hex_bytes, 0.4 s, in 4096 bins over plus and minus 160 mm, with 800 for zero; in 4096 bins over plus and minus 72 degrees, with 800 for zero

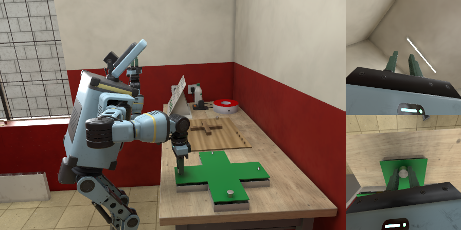R 6 561 943, 0 100 0, -20 0 98, 24. L -280 157 1797, 5 -100 7, -55 -8 -83, 30. Base. Camera 635, -1 32 95, 100 5 0

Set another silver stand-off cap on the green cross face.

7F3808854800800800FEE800800800800800800B9D800800800
